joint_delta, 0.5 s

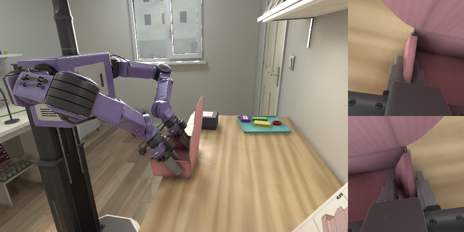R joints 96 30 53 118 -125 -77 133, 493 -91 857, 63 0 -78, 0 -100 -1, 33. L joints 78 43 71 118 -129 -81 117, 496 120 848, 60 -1 -80, -1 -100 0, 13. Torso joints 779. Base. Camera 658 -762 1305, -24 91 -33, 97 24 -5

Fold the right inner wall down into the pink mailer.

R502504498498507505488491 L496499497497485502506491 B500500500
